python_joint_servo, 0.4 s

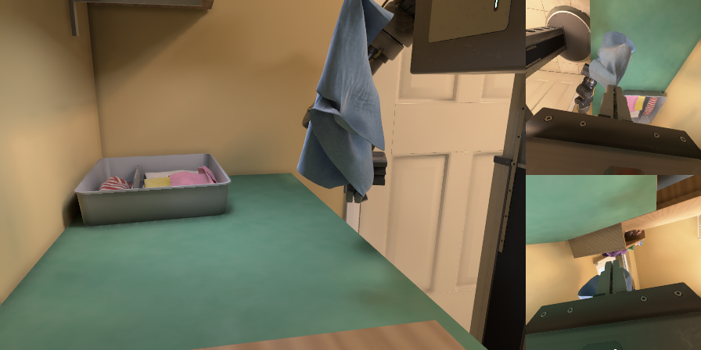R joints 32 22 -87 111 7 -22 34, 379 122 128, 35 91 -25, -93 36 0, 2. L joints 130 36 -99 127 -69 31 94, 416 168 431, 5 -20 -98, 100 -6 6, 3. Torso joints 787. Base. Camera 617 674 301, -16 -96 -24, -99 16 0
right.servo_j([0.567, 0.387, -1.518, 1.938, 0.116, -0.386, 0.599])
right.gripper.move(0.002)
left.servo_j([2.265, 0.627, -1.729, 2.216, -1.204, 0.533, 1.638])
left.gripper.move(0.003)
torso.move(0.787)
base.move(0.000, 0.000, 0.000)

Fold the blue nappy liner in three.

right.servo_j([0.742, 0.525, -1.503, 2.104, -0.128, -0.495, 0.854])
right.gripper.move(0.000)
left.servo_j([2.226, 0.671, -1.735, 2.230, -1.181, 0.499, 1.617])
left.gripper.move(0.005)
